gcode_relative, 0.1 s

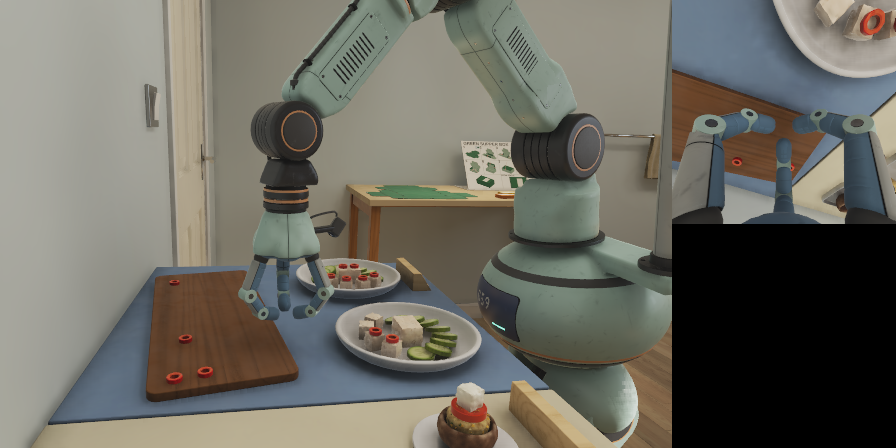R 482 174 54, -1 0 -100, -1 100 0, 22, tips 0 -19 133, 17 10 132, -17 9 132. Base. Camera 525 780 309, -17 -96 -20, -98 17 3

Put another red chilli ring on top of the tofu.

G91 G1 X22.6 Y-3.1 Z0.0 A-0.1 B0.1 C-1.0 S22.1
